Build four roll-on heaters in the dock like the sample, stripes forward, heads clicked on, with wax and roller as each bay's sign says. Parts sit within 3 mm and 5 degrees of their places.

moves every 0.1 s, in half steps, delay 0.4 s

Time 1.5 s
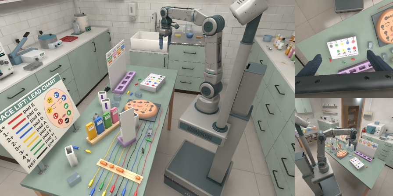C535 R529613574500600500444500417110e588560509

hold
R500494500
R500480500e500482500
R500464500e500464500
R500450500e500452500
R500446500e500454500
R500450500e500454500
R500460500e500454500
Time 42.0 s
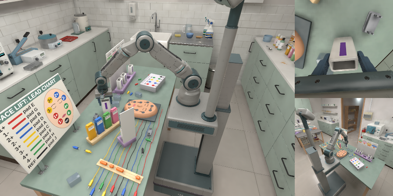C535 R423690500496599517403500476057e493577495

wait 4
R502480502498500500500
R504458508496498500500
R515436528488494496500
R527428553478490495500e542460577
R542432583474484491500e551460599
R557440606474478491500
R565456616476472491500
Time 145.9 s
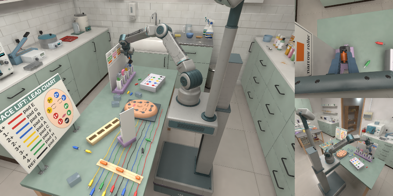C535 R455658633509585552596506474015e525582563

R500502498
R498506500
R500510500
R500512500
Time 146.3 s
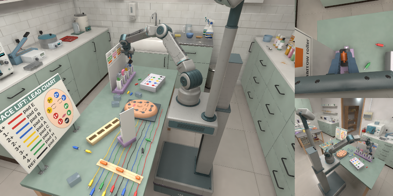C535 R456659634509585552597506475015e525583563

R500510500
R500510500
R500510500
R500510500
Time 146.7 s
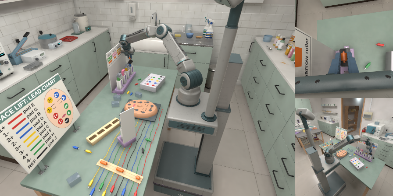C535 R455660634509585552597506475015e525583564

R500510500
R500510498
R500508498
hold
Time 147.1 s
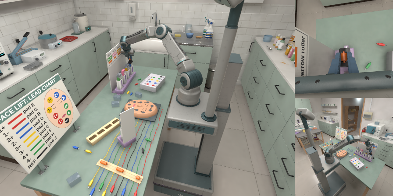C535 R455662634509585552597506475015e524584564

R500502500
hold
hold
R500502500500500500507
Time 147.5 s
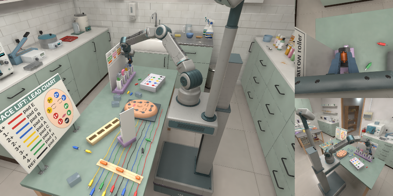C535 R455664634509585552597506475015e524584564

hold
hold
hold
hold
hold
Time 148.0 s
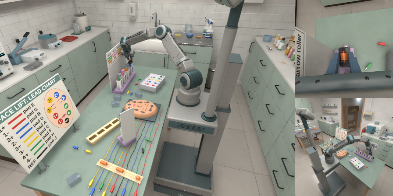C535 R455664634509585552597506475022e524584564

R500482500
R500466496
R499464480e514480492
R499474458500496500500
R498482426498494500500
R493480396498492500500
R490482370496492500500
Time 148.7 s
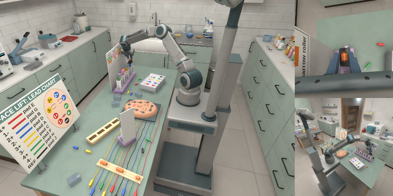C535 R455660633508585552597506475022e524583563

R488486360496492500500
R486490356496494500500e507456446
R484494354496494500500e501466450
R480498356496496500500e493472452
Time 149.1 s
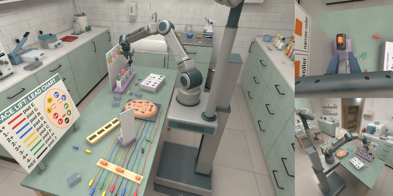C535 R455656617506585552598506479022e527575558

R478500357494496498505e485478452
R476502355494496498500e479484457
R476506357e475492459
R474510357494498500500
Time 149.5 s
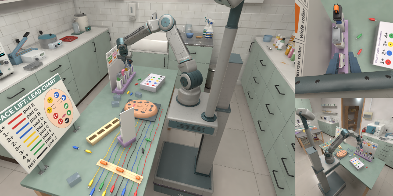C535 R452654588503586550598506484022e529566547

R472512357494496500500
R468512357494496498500
R468516359494494498500
R466520359494494498500e447522469
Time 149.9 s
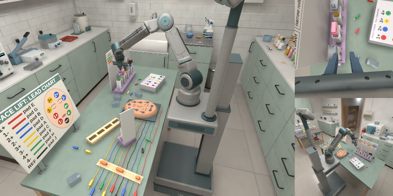C535 R448655560503588548599505486027e525562537

R468522361494492500500e443526468
R466524359494490500500e441530462
R466526361494488498500e441532454
R468528359492486498500e441538452
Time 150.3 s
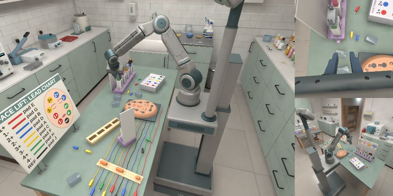C535 R442657531502590544599504489027e517563529

R468528361492484498500e443540448
R470530361494480498500e444542441
R472532359494476498500e446544437
R474534359494472498500e450546433
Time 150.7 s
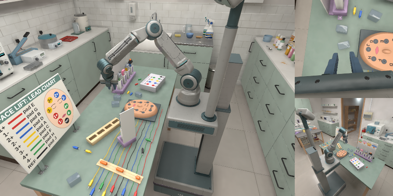C535 R436662503500591541600502496027e505569521

R478534361494468500500e456548431
R482536360496462500500e462548427
R488538358496458498500e468550425
R494540358496454498500e472548421
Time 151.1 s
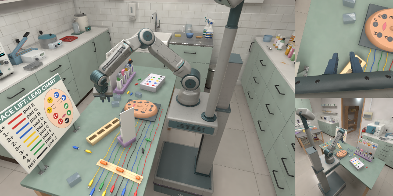C535 R430668474496593537599501510027e494578509

R500542360498450500500e480548421
R508544362500446502500e486546418
R514546362502444502500e492548416
R520548365502444504500
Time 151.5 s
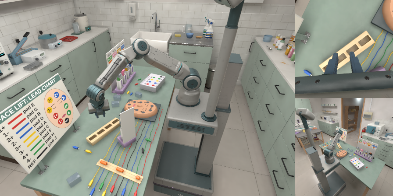C535 R427676446488594532593500536027e486588495

R526552369504444506500
R533552383506448508500
R533550397506454508500
R526540425504466508500
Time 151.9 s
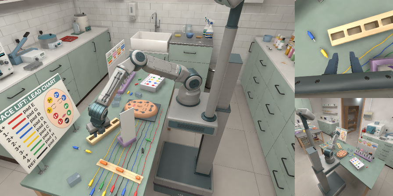C535 R429685418477594526574500567027e482597478

R519528449502476506500e505522470
R509512476
hold
R500500500
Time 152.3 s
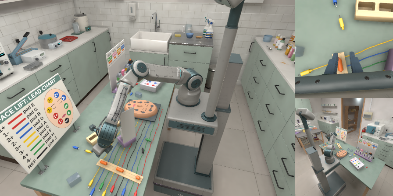C535 R436695395465592520547499588027e484605461

hold
hold
R504508500
R508518500
R508526498
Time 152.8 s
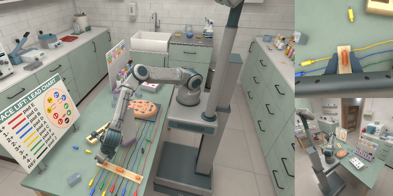C535 R438698391462591517541500591027e485608457

R506524498
R502520500
R500516500
R500510500500500502500
hold
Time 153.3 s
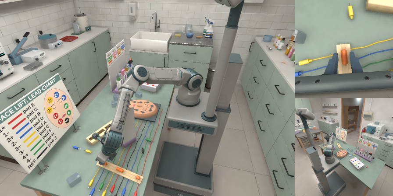C535 R439701391462591517541500591027e485610457

hold
hold
R500500502500500500497
hold
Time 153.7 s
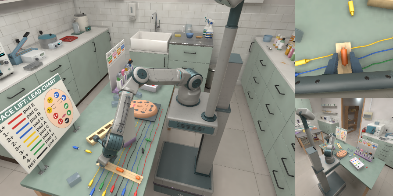C535 R439704390462591517541500591027e485612456

R500500502500500500497
hold
R500500500500500500497
hold
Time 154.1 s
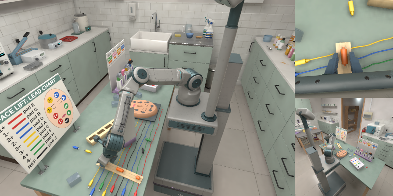C535 R439704390461590517541500591024e485611456

R500498500500500500497
hold
R500498500500500500497
R500500500
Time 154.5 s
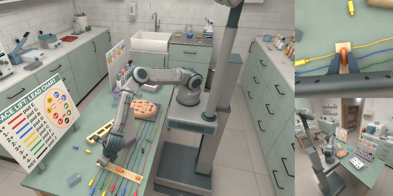C535 R439704390461590517541500591018e485611456

hold
hold
hold
R500486502498500498500
R498470504498500496500
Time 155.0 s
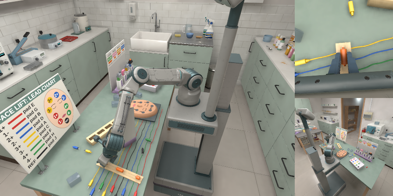C535 R439704390461590518541500591015e485611456

R491460520494500488500
R483460540489502478500
R474454571483506466500e467486599
R475446595481512461500
R477444615479520463500
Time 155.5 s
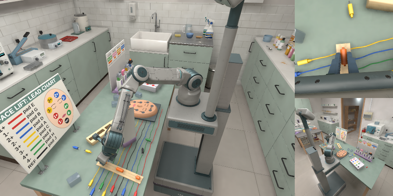C535 R439701391463591517541500591015e485610457

R485444624481526469500
R494448630483530476500e502466634
R500450632486534482500e514462630
R506454634490536490500e527454625
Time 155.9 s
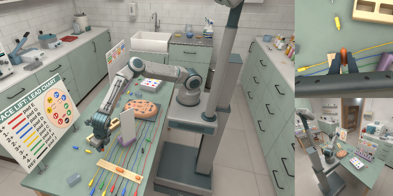C535 R434691405485599507546501589015e480606474

R508456634494538494500e539448615
R512458636496538498500e549446607
R514460638498540500500e559444596
R518462640502540502500e568442586
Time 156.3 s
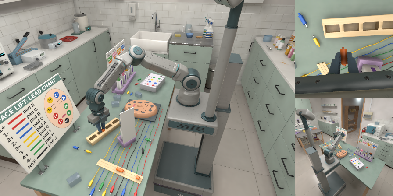C535 R432681431500600497564502577015e479599500

R518462638506538504500e572442572
R518464638508536506500e576444560
R520466640510536506500e577446550
R522468641512536506500e575452542
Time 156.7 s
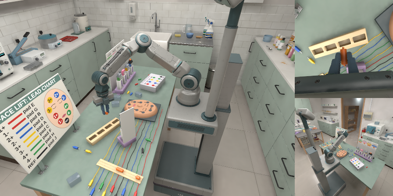C535 R434672458499600495582504557015e489588522

R520468642514534504500
R520468642516532504500
R520470644518530504500
R518472644518528504500e556474516
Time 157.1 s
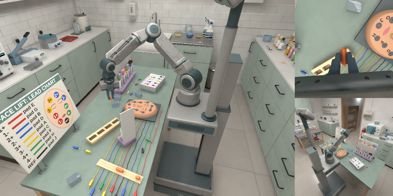C535 R438665486494600501594505534015e504576535

R518474644518526502500e549482519
R516478646516524502500e541488519
R516480646516522502500e532492517
R514484646516520500500e525500519
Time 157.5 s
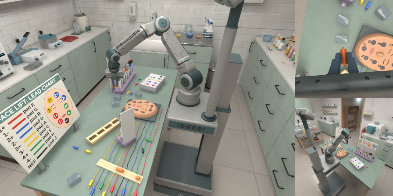C535 R442659515493599513599505513015e518568541

R512486644516520500500e515506522
R510490644516518500500e509512526
R510496646516516498500e503520530
R508504646514516498500e495528534
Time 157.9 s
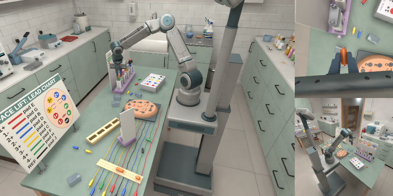C535 R445655544495597525600506498015e527565545

R504508642512516498500e491534536
R504514630512516500500e487538536
R505518616510514500500
R502516588508510500500
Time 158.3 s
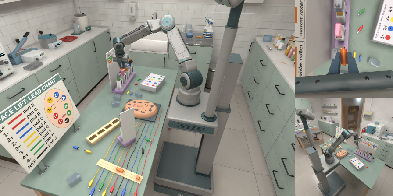C535 R446653573500594535599506486015e530567550

R502512558504506500500
R499506526504502500500
R500502508502502500500
hold
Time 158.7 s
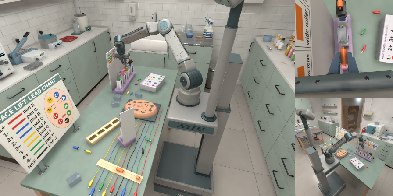C535 R447656599504591541597506476015e527575557

hold
hold
R504502518
R509504536
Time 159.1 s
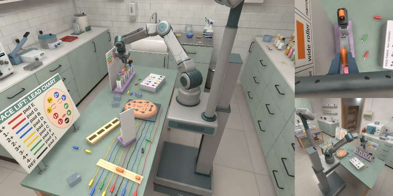C535 R447658604506590542596506474015e526578559

R513508546
R511508540
R507506522
hold
R500500500
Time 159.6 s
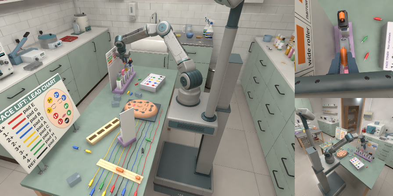C535 R448658607506590542596506474015e526579560

hold
hold
R500502500
R500506500
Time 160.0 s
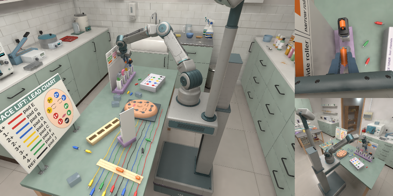C535 R449659612506590542596506474015e526580562

R502508500
R502510502
R500510502
R500510500
R498510498
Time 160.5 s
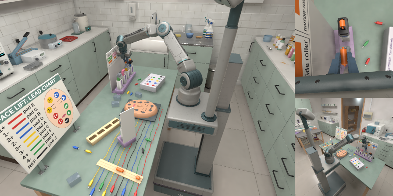C535 R449660612506590542596506474015e526580562

R500510500
R500510500
R500510500
R500508500
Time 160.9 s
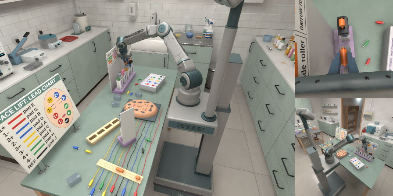C535 R449662612506590542596506474015e526581563

hold
R502502500
hold
hold
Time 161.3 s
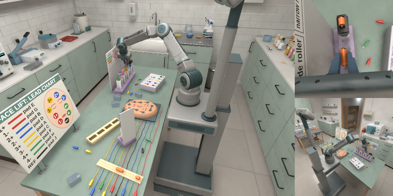C535 R449664612505590542596506474015e526582563

hold
R500502500500500500507
hold
hold
hold
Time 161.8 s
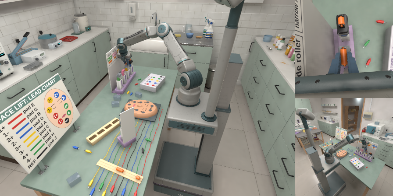C535 R449664612505590543596506474015e526582563

R500482500e506498502
R500468496
R504468482502498500500
R507484460504496498500
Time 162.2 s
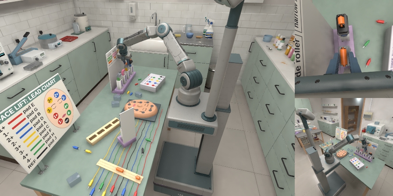C535 R449665612506590543596506474022e526582563

R514498428506494498500
R523506401508492498500
R533510379510490498500e519444449
R538514369510490496500e517448446
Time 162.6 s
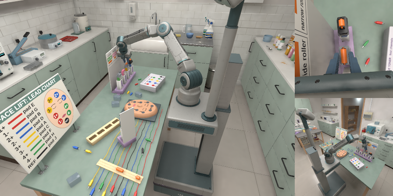C535 R450660611505590543596507474022e527580562

R544518367508490496500e512452442
R546520367508490498500e508456440
R548518367506490498500
R550520369506490498505
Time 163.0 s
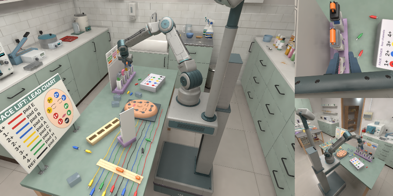C535 R454661593504587548598506480022e530570554

R550520369506488496500
R550520369506488498500
R550520367504488498500e489484450
R552520367504488498500e483490456
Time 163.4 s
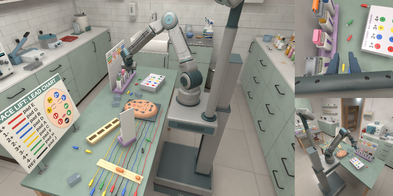C535 R464664566502584554599506488022e532561542

R550520367504486498500
R548520367502484498500
R546522365502484498500
R544522363500484498500
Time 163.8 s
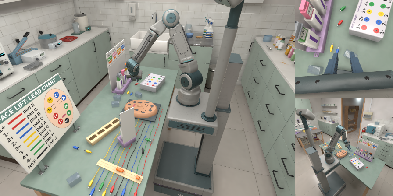C535 R474668540498582558600505496027e531556530

R540522361500482498500e433526450
R538522361500480496500e426534442
R534522359498478496500e422540430
R528522355498478496500e426542418
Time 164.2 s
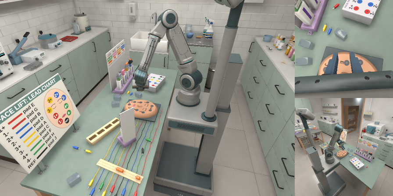C535 R485672514493580559600504507027e525555520

R522524353496476496500e432548410
R514524354496474496500e441552406
R504524356494472496500e451554405
R494524354494470496500e459556407
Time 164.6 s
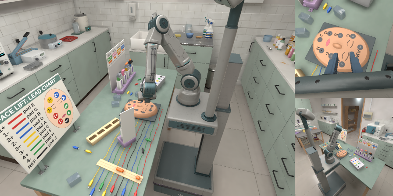C535 R493676487486580558598503521027e511561508

R482524354494466496500e466556413
R472524357494464496500e472558419
R458526359492462494500e476556429
R446526363492462494500e480556437
